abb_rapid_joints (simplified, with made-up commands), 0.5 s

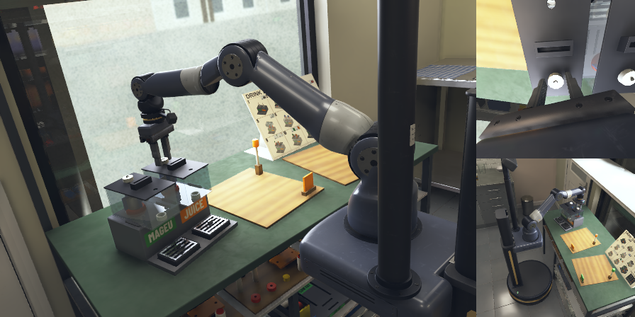R joints -19 62 32 0 86 -9, 670 204 219, 0 0 -100, -46 89 0, 39. Torso joints 586. Base. Camera -357 668 620, 75 -55 -37, -62 -77 -13
MoveAbsJ [-18.5,62.3,31.8,-0.2,85.8,-8.6], v10, fine, tool0;
g_MoveTo 38.6;
Set_torso [586.0];
Set_base [0.0,0.0,0.0];

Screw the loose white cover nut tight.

MoveAbsJ [-18.4,62.3,31.8,-0.2,85.9,-33.8], v10, fine, tool0;
Set_base [0.0,0.1,0.0];
